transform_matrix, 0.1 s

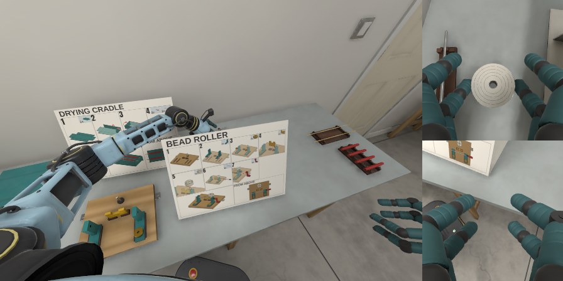R 331 -373 195, 47 57 -67, 77 -64 -1, 38, tips 18 -27 131, 19 27 131, -19 27 131, -19 -27 131. L 617 98 100, 42 -57 -70, -82 -58 -1, 68, tips 19 42 131, 19 -42 131, -19 -32 135, -19 33 135. Base. Camera 130 16 596, 66 14 -74, 21 -98 0
right matrix: 0.433 0.768 0.472 0.331 0.512 -0.640 0.572 -0.373 0.742 -0.006 -0.671 0.195; gripper: 0.038; thumb: 0.018 -0.027 0.131; index: 0.019 0.027 0.131; middle: -0.019 0.027 0.131; ring: -0.019 -0.027 0.131
left matrix: 0.403 -0.815 0.417 0.617 -0.579 -0.579 -0.574 0.098 0.709 -0.010 -0.705 0.100; gripper: 0.068; thumb: 0.019 0.042 0.131; index: 0.019 -0.042 0.131; middle: -0.019 -0.032 0.135; ring: -0.019 0.033 0.135
base: 0.000 0.000 0.000

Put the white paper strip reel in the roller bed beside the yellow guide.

right matrix: 0.434 0.768 0.471 0.331 0.513 -0.641 0.571 -0.373 0.741 -0.006 -0.672 0.195; thumb: 0.019 -0.028 0.131; ring: -0.019 -0.026 0.131
left matrix: 0.403 -0.817 0.413 0.617 -0.579 -0.577 -0.576 0.097 0.708 -0.007 -0.706 0.165; thumb: 0.019 0.043 0.131; middle: -0.019 -0.023 0.134; ring: -0.019 0.024 0.134
